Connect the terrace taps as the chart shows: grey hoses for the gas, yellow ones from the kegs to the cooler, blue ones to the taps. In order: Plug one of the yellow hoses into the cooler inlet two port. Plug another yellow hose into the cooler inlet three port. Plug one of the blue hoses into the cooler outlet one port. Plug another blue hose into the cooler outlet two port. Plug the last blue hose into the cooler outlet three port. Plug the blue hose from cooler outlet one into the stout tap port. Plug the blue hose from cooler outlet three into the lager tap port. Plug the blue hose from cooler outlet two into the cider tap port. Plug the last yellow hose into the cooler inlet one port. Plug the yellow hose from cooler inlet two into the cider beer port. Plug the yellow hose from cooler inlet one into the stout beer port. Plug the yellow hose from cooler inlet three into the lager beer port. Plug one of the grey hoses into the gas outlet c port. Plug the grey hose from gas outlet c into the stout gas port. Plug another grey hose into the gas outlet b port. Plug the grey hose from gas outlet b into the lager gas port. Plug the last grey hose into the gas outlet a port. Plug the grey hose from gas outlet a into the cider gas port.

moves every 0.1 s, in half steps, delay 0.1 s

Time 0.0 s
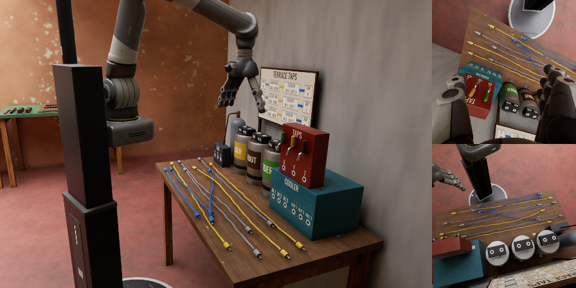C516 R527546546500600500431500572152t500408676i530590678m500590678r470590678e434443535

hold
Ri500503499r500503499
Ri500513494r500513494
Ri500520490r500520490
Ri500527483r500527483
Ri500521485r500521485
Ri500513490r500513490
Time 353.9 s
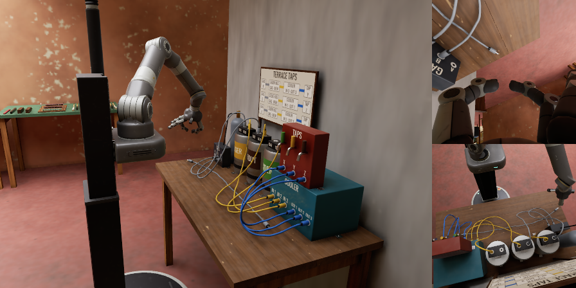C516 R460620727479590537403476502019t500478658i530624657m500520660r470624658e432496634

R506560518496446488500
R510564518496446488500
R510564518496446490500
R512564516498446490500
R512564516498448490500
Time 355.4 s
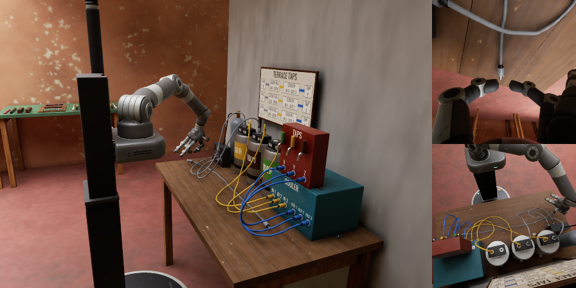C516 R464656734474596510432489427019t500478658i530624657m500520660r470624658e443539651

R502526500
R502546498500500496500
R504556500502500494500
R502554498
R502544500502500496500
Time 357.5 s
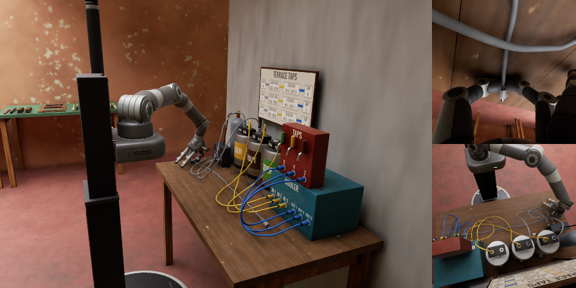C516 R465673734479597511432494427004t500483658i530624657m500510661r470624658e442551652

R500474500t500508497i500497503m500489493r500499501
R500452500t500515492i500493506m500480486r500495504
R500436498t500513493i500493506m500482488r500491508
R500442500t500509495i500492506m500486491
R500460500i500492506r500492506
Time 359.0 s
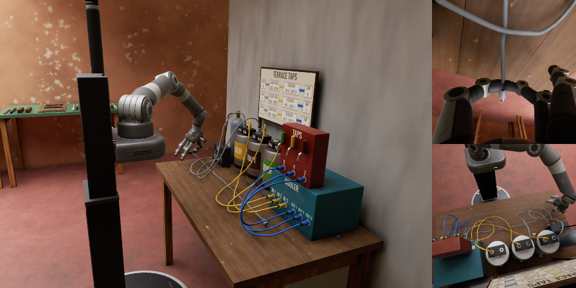C516 R460657733479597512429494430000t500486658i530597675m500508660r470599675e438536651

R400464487500528502500t500511494i500497501m500483489e434428487
R392454486498532502500t500513493i500498500m500480487r500498500
R400432489500532502500t500514492i500499500m500478485
R418410491502528504500t500516490m500475482r500499500
R448390495502524504500t500517489m500473480
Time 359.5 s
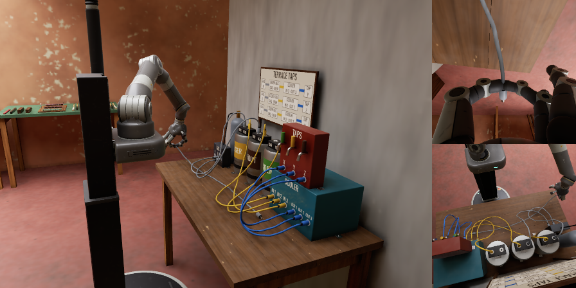C516 R434643730481596519412492453000t500487657i530595676m500507660r470595676e419516647

R472378502502520504500t500517489
R486374506502518506500
R492372506504516506500i500499500
R494372506504514504500
R494372506504514504500
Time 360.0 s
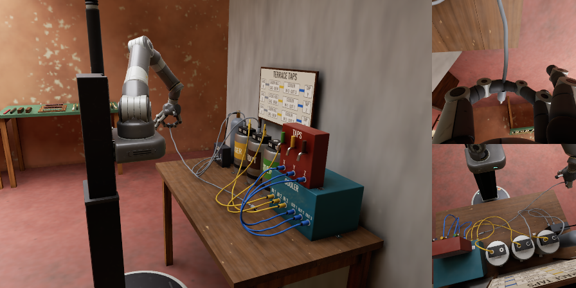C516 R427609731481594527405490470000t500488657i530594676m500506659r470595676e411495634

R494372506504516504500
R494372506504516506500
R494372506504516506500
R492372506504516504500
R492372506504516504500
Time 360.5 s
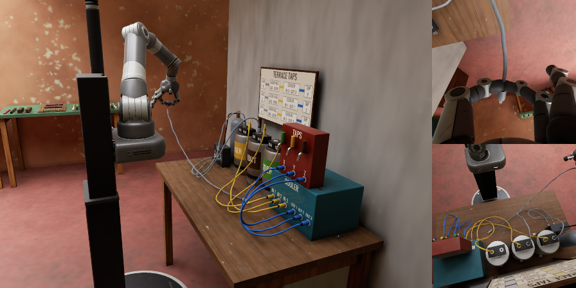C516 R425574732482592534402486484000t500488657i530594676m500506659r470595676e409481620

R492372506504516504500
R492374506504516504500
R492374508504516504500
R496376508504520504500
R504390506502526504500
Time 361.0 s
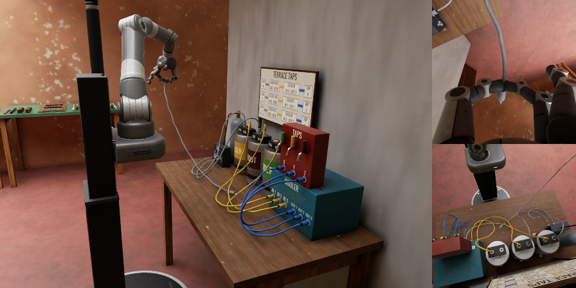C516 R423538734484590541401483500000t500488657i530594676m500506659r470595676e409475610

R524454502498534504500
R542530503494538502500
R550586503492536498500
R550610501492530498500
R548618495492528498500
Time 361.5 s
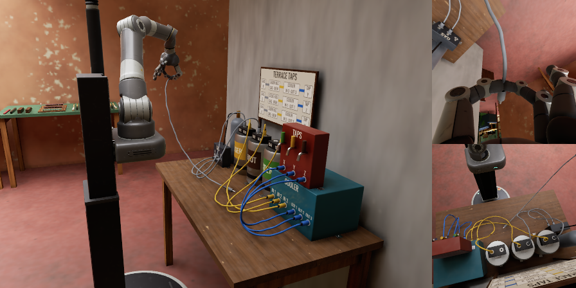C516 R432540735496591541407482531000t500488657i530594676m500506659r470595676e407475611

R550618495492528498500
R548618497492526496500
R548618497490526496500
R548618497490526498500
R550618497492526498500e499548550
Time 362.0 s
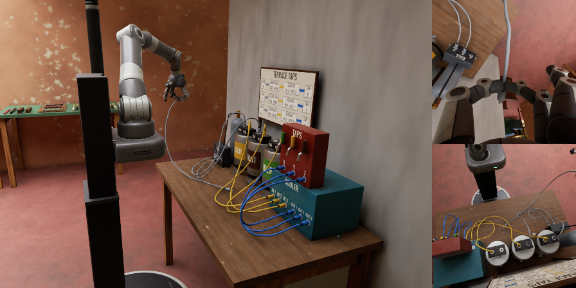C516 R447576734509595531419488558000t500488657i530594676m500506659r470595676e402487625

R548618497492526498500e501554550
R546618497492526498500e499564554
R546616499492526496500e501570554
R548616499492526496500
R550616497492526498500
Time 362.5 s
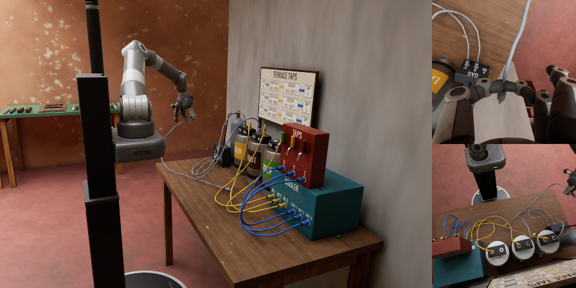C516 R459606733517596521434495575000t500488657i530594676m500506659r470595676e403501637

R550618497492526498500
R548618499492526498500
R546618499492526498500
R546616499494524498500
R544612499494520498500
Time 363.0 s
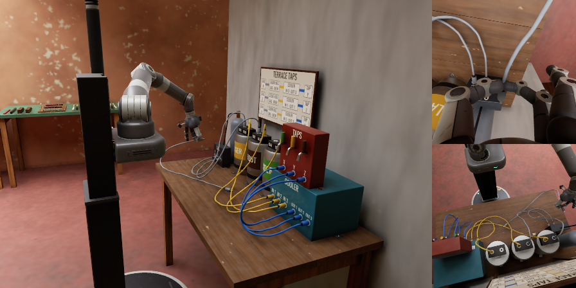C516 R473638733522597507456504590000t500488657i530594676m500506659r470595676e409527650

R536598503498514498500
R526580504500508500500e536568510
R516556506e530542502
R510538504
R506520504
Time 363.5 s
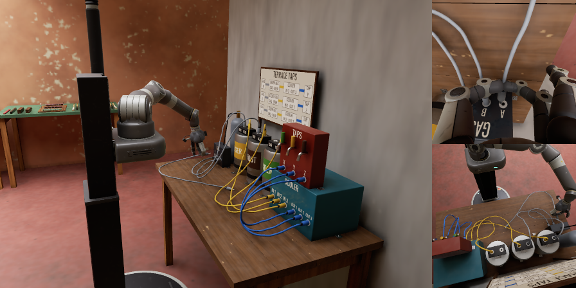C516 R480661733523597502465506594000t500488657i530594676m500506659r470595676e419549655

R502508502t500515490m500476483r500499501
R500500500t500512493i500497502m500481487r500496502
Rt500509495i500495503m500485491r500494502
Rt500508496i500497501m500488493r500497501
Ri500501500r500501500
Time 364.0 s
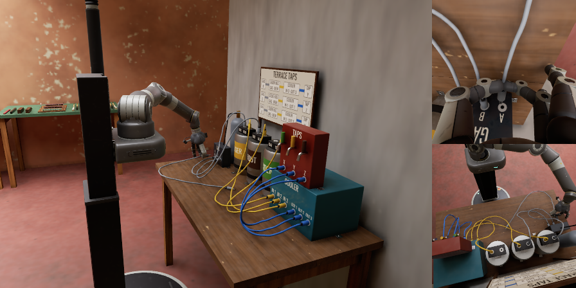C516 R481663733523597503465506593000t500488657i530591678m500506660r470590678e421551655

Ri500503499m500487492r500503499
Ri500503499
Rr500502499
hold
hold
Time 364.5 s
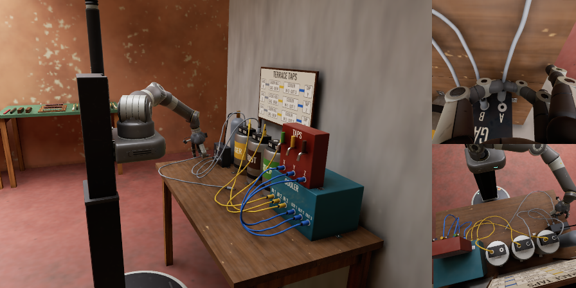C516 R481663734523597503465506593000t500488658i530594677m500506660r470593677e420551655

hold
hold
hold
hold
hold
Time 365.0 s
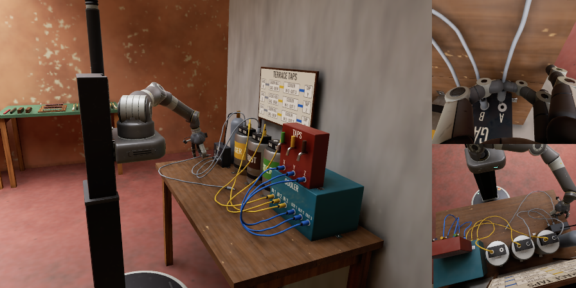C516 R481663734523597503465506593000t500488658i530594677m500506660r470594677e420551655

hold
hold
hold
hold
hold
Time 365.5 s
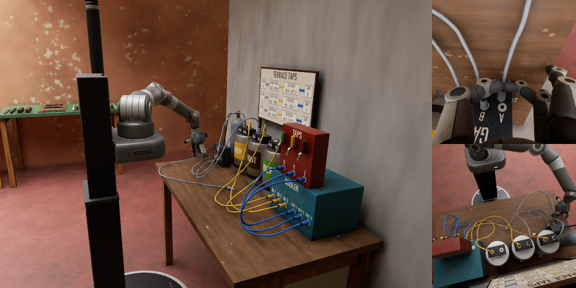C516 R481663734523597503465506593000t500488658i530594677m500506660r470594677e420551655

hold
hold
hold
hold
hold
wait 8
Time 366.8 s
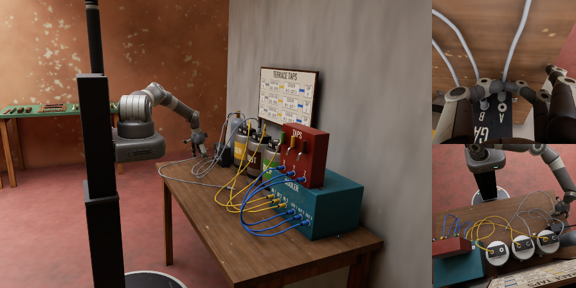C516 R481663734523597503465506593000t500488658i530594677m500506660r470594677e420551655

hold
hold
hold
hold
hold
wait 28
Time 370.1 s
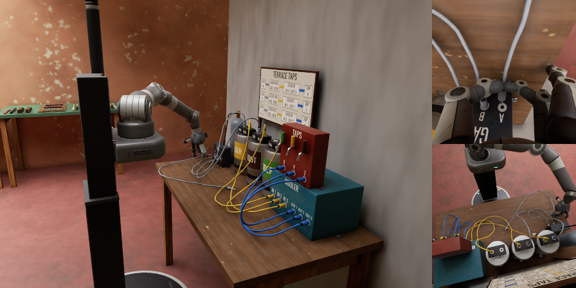C516 R481663734523597503465506593000t500488658i530594677m500506660r470594677e421551655

hold
hold
hold
R508498502498496502500
R518494504496492506500
R522494506494492508500
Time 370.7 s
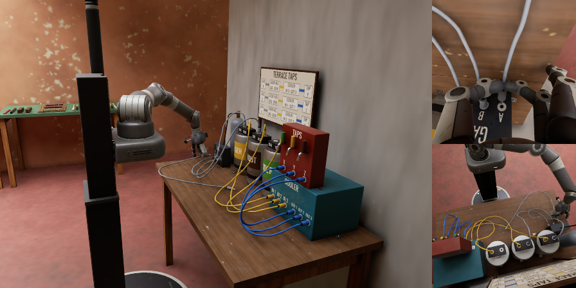C516 R482662734522597502463507593000t500488658i530594677m500506660r470594677e422552655

R520494506494492508500
R516498504498494504500
R514504504
R512508504
R514506506
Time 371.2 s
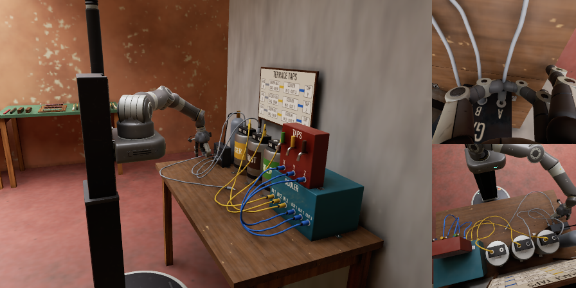C516 R487662735518598500458508590000t500488658i530594677m500506660r470594677e431556654

R514502506
R514500504
R508498502
R504498502t500509495i500501499m500486491
Rt500511494m500483489
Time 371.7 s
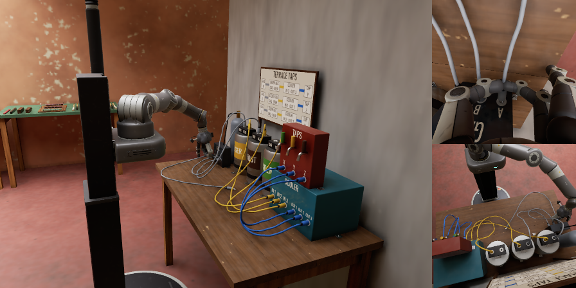C516 R489663737518598500458508590000t500488658i530594677m500506660r470594677e435560654

Rt500513492m500480486
R504498500t500515490m500477483
R512498504502500498500t500516489m500474481
R520498508502500496500t500517489m500473480
R526498508
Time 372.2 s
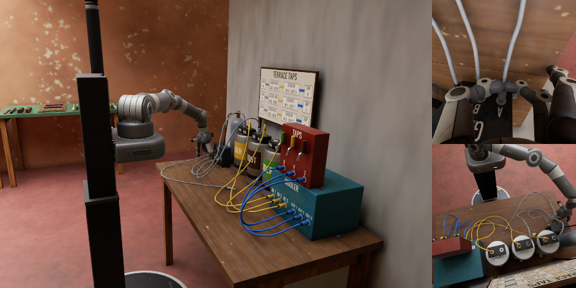C516 R490663737519598501458507590000t500488657i530595676m500506660r470594677e436560654

R526498508502500496500
R528496508
R526496508
R524492508
R524492508
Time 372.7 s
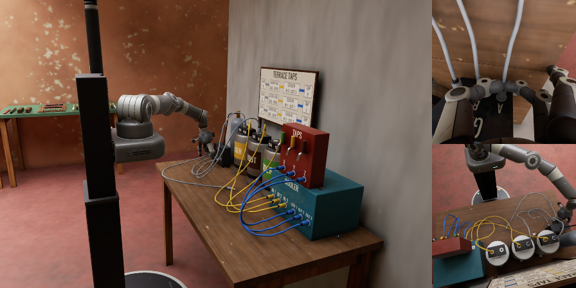C516 R492663738521598501458508591000t500488657i530595676m500506660r470594677e439564653

R524492508
hold
R526492508500498500500
hold
R526492508
R524492508
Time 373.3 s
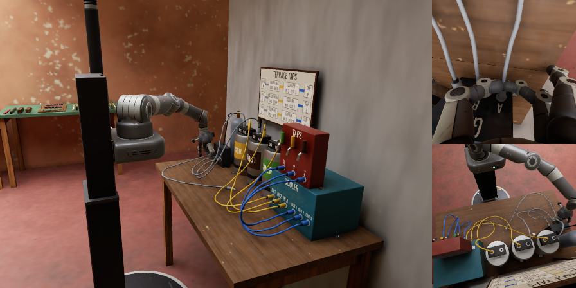C516 R492663738521598501458508591000t500488657i530595676m500505660r470594677e439564653

R518494504
R510494500
R502496498
R494498496
R494498496
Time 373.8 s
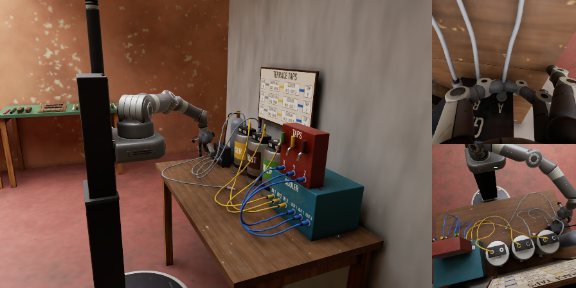C516 R492663738522598502459507591000t500488658i530595676m500506660r470594677e436561654

hold
hold
Rt500515490i500503499m500476482r500504498
R498500500t500505495i500513493m500490491r500515492
R502500500t500494499i500525485m500507498r500517491
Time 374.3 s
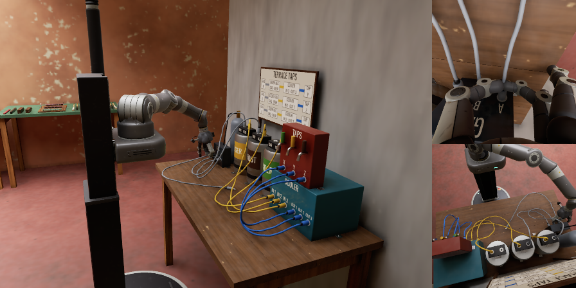C516 R492663738521598502458508590000t500488658i530597675m500506660r470596675e435560654

R502498500t500490500i500521487m500514500r500521486
R500496500t500490502i500515489m500513501r500518487
R496490500t500493501i500508493m500509501
R490474498t500498500m500503500r500506495
R480454494
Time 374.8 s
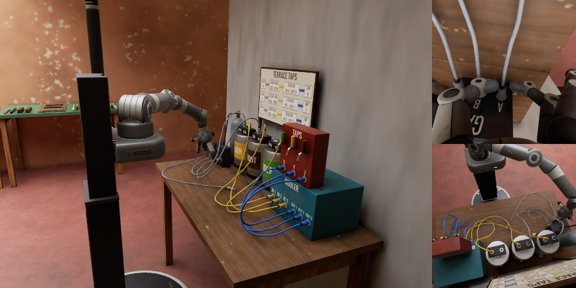C516 R491661738521598502458508590020t500477658i530623658m500521660r470623658e435560654

R454438483m500499500r500501499
R434430475
R429434459498504500500e420400489
R433442443498508502500e422402479
R453452423500512502500e428408473
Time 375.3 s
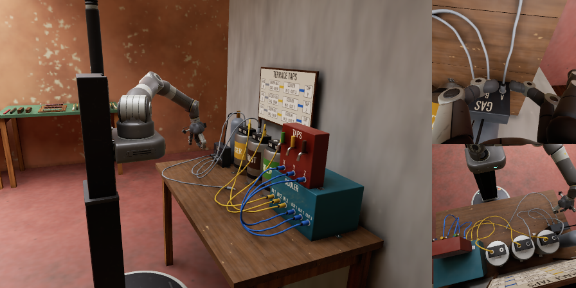C516 R477645731521598502459507591019t500478658i530624657m500520660r470625657e418538653

R481462404502518502500
R502468390502522502500
R508470382502524502500
R508470378502526502500
R512472376502528504500e491428458
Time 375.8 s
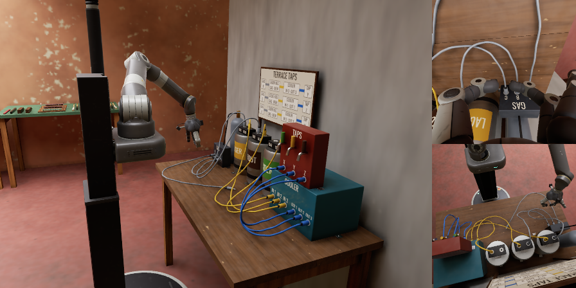C516 R474634699519598502479502598019t500478658i530624657m500520660r470625657e402509642

R518478378502526504500e503434460
R530484378502526502500e512444464
R540492381504526502500e524452468
R548502385504526502500e540462477
R558510387504526500500e554470483
